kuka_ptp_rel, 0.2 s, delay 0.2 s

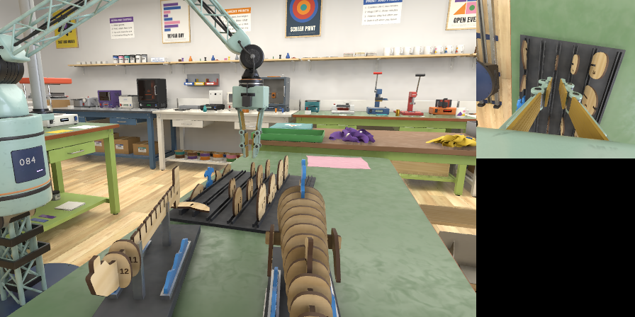R joints -19 55 82 -1 43 -70, 891 287 126, 0 -1 -100, 100 -1 0, 22. Torso joints 150. Camera 1202 -858 363, -29 93 -22, 95 30 0

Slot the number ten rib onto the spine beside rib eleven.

PTP_REL {A1 -0.20, A2 0.53, A3 -0.10, A4 -0.02, A5 -0.42, A6 0.22}
